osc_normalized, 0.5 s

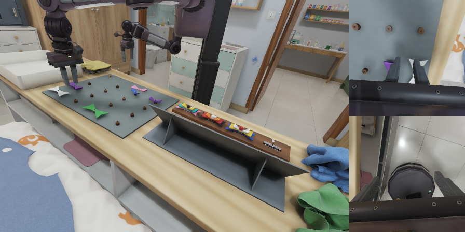R 442 -110 836, 0 0 -100, -26 -96 0, 110. L 568 442 857, -1 -1 -100, 57 82 -1, 25. Base. Camera 184 1130 1157, -9 -84 -53, -99 3 12

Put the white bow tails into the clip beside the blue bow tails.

[-0.003, 0.001, 0.002, 0.000, 0.000, 0.000, -1.00, 0.290, -0.036, -0.023, -0.001, 0.014, 0.008, 0.54, 0.000, 0.000, 0.000]
